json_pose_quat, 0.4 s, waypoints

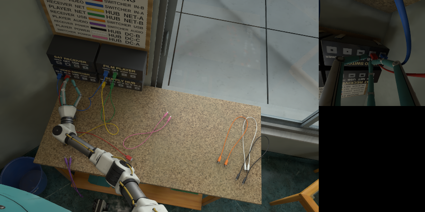R 710 331 184, 97 22 10, -24 93 30, 16, tips 0 -22 200, -5 8 195, -11 3 201. Base. Camera 25 -122 1419, 45 -3 -89, 11 -99 8
{"arm": {"position": [0.710, 0.331, 0.184], "rotation": [0.716, 0.028, 0.671, 0.191], "gripper": 0.016, "thumb": [0.000, -0.022, 0.200], "index": [-0.005, 0.008, 0.195], "middle": [-0.011, 0.003, 0.201]}, "base": [0.000, 0.000, 0.000]}

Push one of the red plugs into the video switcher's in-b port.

{"arm": {"position": [0.710, 0.332, 0.184], "gripper": 0.021, "index": [0.022, -0.004, 0.203], "middle": [-0.007, 0.003, 0.200]}}
